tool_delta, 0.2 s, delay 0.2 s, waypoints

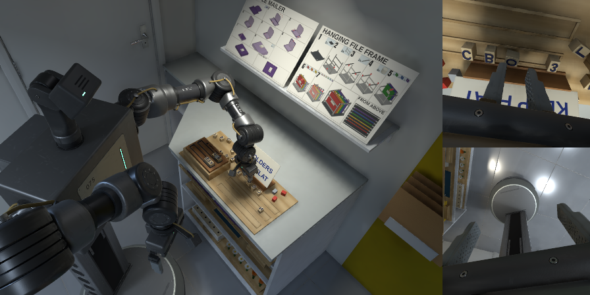R -110 789 372, 0 100 0, -33 0 -94, 110. L 156 1151 893, 16 98 12, -56 -1 83, 28. Camera 1223, 2 73 68, 100 -3 0

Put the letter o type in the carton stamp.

R500500500500500501500 L500493512501500502500
